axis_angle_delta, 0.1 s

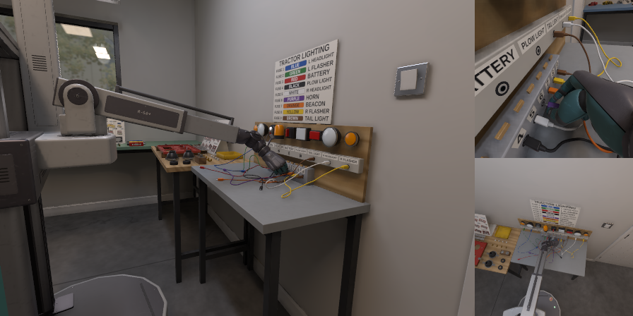R 854 -213 815, 65 0 -76, -15 -98 -13, 0, tips 12 37 123, 16 60 122, 7 33 75, -8 30 68, -17 31 61. Base. Camera 20 -1008 1074, 56 81 -17, 83 -56 2

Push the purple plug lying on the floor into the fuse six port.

position: 0.1 0.0 0.0; rotation: -0.30 -0.60 0.74 0.1; thumb: 0.4 1.0 -0.3; index: 0.1 -0.8 -0.2; middle: 0.0 0.1 0.0; ring: 0.0 0.0 -0.2; little: 0.1 0.0 0.0
base: 0.0 0.0 0.0
